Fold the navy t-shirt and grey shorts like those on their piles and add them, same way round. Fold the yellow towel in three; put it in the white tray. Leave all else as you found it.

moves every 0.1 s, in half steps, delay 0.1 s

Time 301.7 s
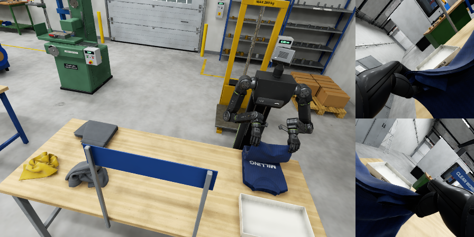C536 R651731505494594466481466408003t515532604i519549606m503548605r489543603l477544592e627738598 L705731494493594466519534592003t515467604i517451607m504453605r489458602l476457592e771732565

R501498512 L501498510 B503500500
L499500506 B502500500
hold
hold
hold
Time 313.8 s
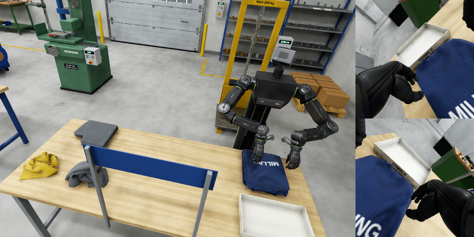C536 R649741482504598517480518404024t513521605i518558605m503558605r489559603l477560592e597694550 L696741472503598517521482596024t513479604i518442605m503442605r489442602l477440592e770697519

hold
R500500500
hold
hold
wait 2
B495496500
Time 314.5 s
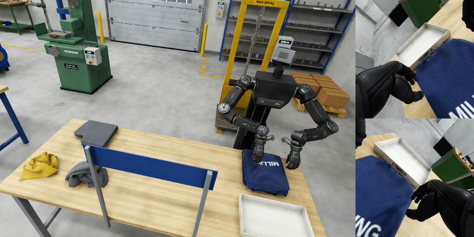C536 R649741481504598517480518404024t513521605i518558605m503558605r489559603l477560592e597695550 L696741472503598517521482596024t513479604i518442605m503442605r489442602l477440592e769697518

B485489500
B474480500
B464473500
B456467500
L495496508 B450463499
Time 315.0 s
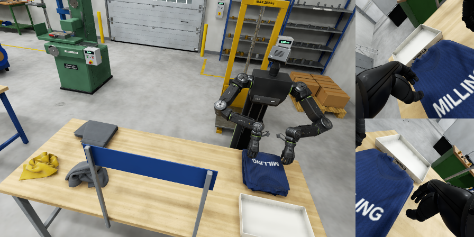C536 R642741498503598517480518404024t513521605i518558605m503558605r489559603l477560592e589694566 L689741488503598517521482596024t513479604i518442605m503442605r489442602l477440592e762697535

B448461499
B447460500
B449461500
B453465500
B460470499
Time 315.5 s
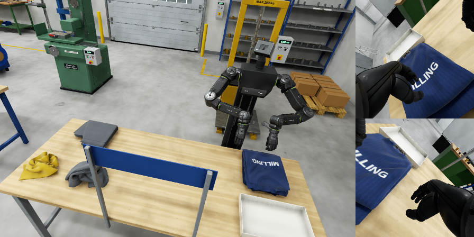C536 R627741528504598517480518404024t513521605i518558605m503558605r489559603l477560592e575695595 L674741518503598517521483596024t513479604i518442605m503442605r489442602l477440592e748697564

B468476500
B478484500
B489492500
hold
hold
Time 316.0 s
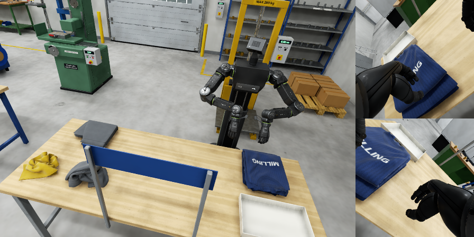C536 R622741539504598517480518404024t513521605i518558605m503558605r489559603l477560592e571695607 L669741529503598517521483596024t513479604i518442605m503442605r489442602l477440592e742697575

hold
hold
hold
hold
hold
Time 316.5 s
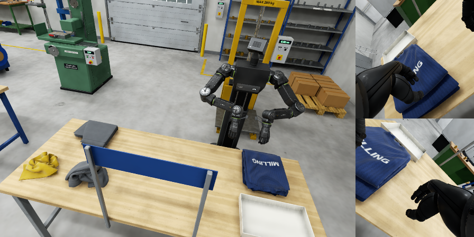C536 R622741539504598517480518404024t513521605i518558605m503558605r489559603l477560592e570695607 L669741529503598517521483596024t513479604i518442605m503442605r489442602l477440592e743697575

hold
hold
hold
hold
R522498498496500500500t500498500i500501500m500501500r500501500l500501500e513492485 L522498498496500500500t500502500i500498500m500497500r500498500l500497500e518488502
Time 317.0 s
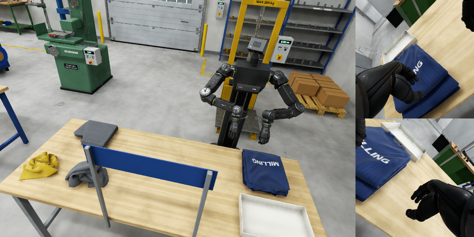C536 R622741538504598517480518404024t513521605i518558605m503558605r489559603l477560592e570695607 L669741529503598517521482596024t513479604i518442605m503442605r489442602l477440592e743697575

R549502492494500501500t500494500i500506500m500506500r500505500l500506500e529484470 L547502490494500501500t500506500i500494500m500494500r500494500l500494500e542474506
R584508483488500503500t500494500e551472450 L582508479488500503500e571456512
R608514477484500505500e570464438 L609516473486500505500e588460528
R623526473480500504500i500501500m500501500e588472437 L625528471482500504500
R627538473478500504500e601496449 L629540471478498504500
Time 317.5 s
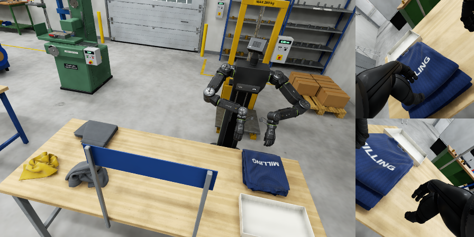C536 R637744535502599510479510403036t512515605i518564605m503564605r489563603l477566592e579690598 L684744524502599510521490597036t513485604i518436605m503437605r489436602l477434592e755691579

R615552474476498504500e603520465 L617552474476498504500
R598562478476498504500e598536480 L600562479476498504500
R574572484476498504500e583544493 L574570482478500504500
R551578488480500502500e568546502 L551578486480500502500
R531588493484500503500e557548511 L531588491
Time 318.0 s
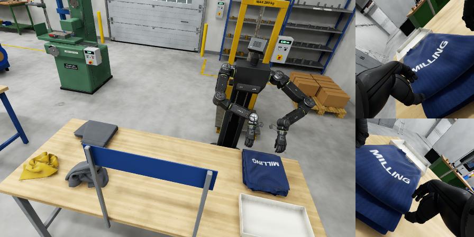C536 R656756529498600495480495402036t512515605i518564605m503564605r489564603l477566592e597695593 L703756519499600495521505598036t513485604i518436605m503436605r489436602l477434592e766692588

R517594493e551546515 L516594495492500501500
R508588497 L508586499
R502574500 L502572500
R500550502 L500546502
hold
